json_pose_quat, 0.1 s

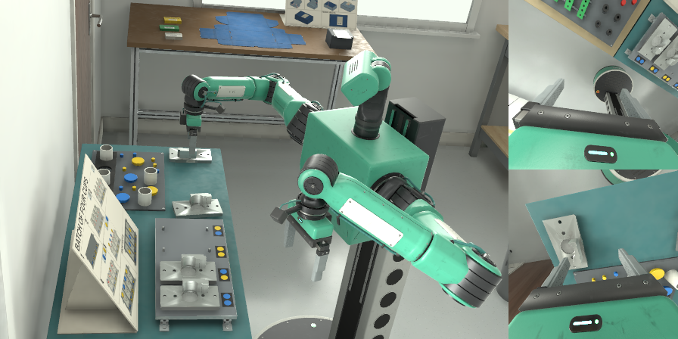R 333 -552 91, 0 1 -100, 33 94 0, 96. L 474 379 337, 0 0 -100, 0 -100 0, 110. Camera 1174 1302 1228, -44 -74 -51, -89 45 12
{"right": {"position": [0.333, -0.552, 0.091], "rotation": [0.001, -0.168, -0.986, -0.002], "gripper": 0.096}, "left": {"position": [0.474, 0.379, 0.337], "rotation": [0.001, -1.000, 0.000, 0.001], "gripper": 0.110}}

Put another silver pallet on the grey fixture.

{"right": {"position": [0.314, -0.598, 0.082], "rotation": [0.002, -0.168, -0.986, 0.002]}, "left": {"rotation": [0.000, -1.000, 0.000, 0.000]}}
